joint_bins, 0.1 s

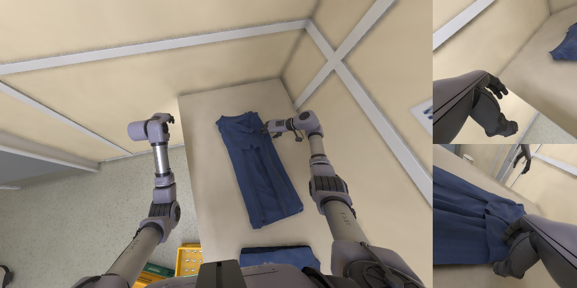R joints 27 28 47 -116 81 83, 528 -347 38, 1 2 -100, 33 94 2, 47, tips 15 16 125, 23 78 125, 5 78 125, -14 78 122, -35 78 110. L joints 21 -7 95 4 -77 -15, 591 198 133, 5 -2 -100, -96 27 -5, 58, tips 15 -10 124, 24 -83 125, 5 -83 125, -14 -83 122, -36 -84 110. Torso joints 595. Base. Camera 216 -6 802, 36 -4 -93, -11 -99 0

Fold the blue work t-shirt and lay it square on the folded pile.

128 127 125 128 127 126 126 128 128 128 128 128 128 128 128 128 128 128 128 128 128 128 128 128 128 128 128 128 154 128 128 128 128 128 128 128 128 128 128 128 128 128 128 128 128 128 128 128
